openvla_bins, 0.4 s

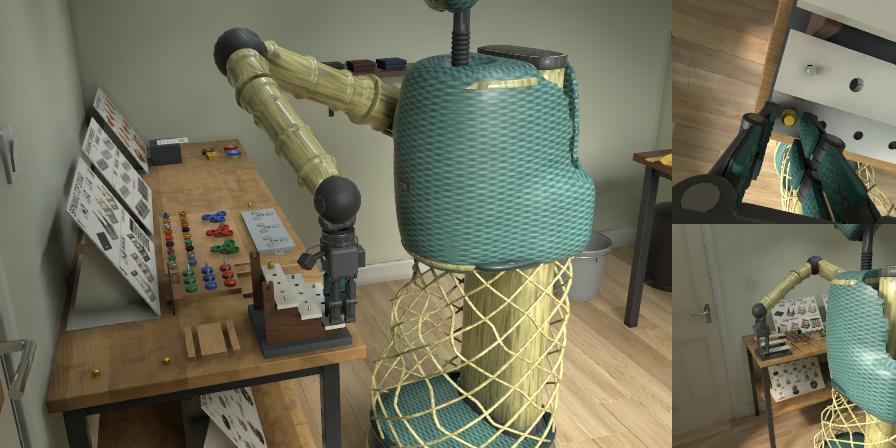R 8 170 1356, 2 93 36, -27 -34 90, 25. Base. Camera 711, -3 -93 -36

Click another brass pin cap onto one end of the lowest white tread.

125 104 127 128 128 128 57 128 128 128
